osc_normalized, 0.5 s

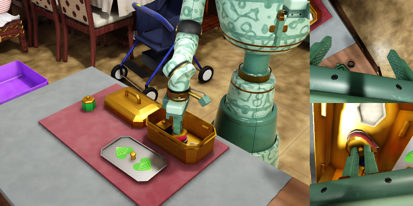R 352 -343 67, 1 1 -100, 94 -34 0, 12. L 348 -22 356, 0 0 -100, 0 100 0, 110. Base. Camera 1198 -446 750, -82 3 -57, 4 100 -1

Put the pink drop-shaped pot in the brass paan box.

[-0.002, 0.001, 0.015, 0.003, -0.003, -0.001, 0.57, 0.000, 0.000, 0.000, 0.000, 0.000, 0.000, -1.00, 0.000, 0.000, 0.000]
